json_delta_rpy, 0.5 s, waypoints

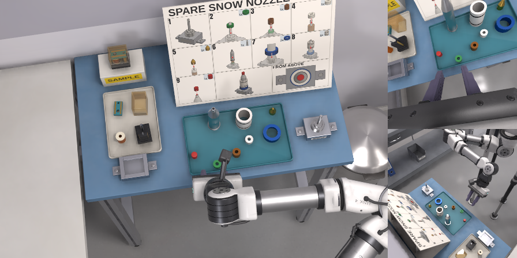R 652 24 956, 56 -7 -83, -20 -98 -6, 36. Camera 218 137 2465, 35 -6 -94, -28 -96 -4

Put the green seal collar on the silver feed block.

{"arm": {"position": {"x": 47.4, "y": -23.6, "z": -73.7}, "rotation": {"roll": -4.3, "pitch": -5.5, "yaw": 4.6}}}
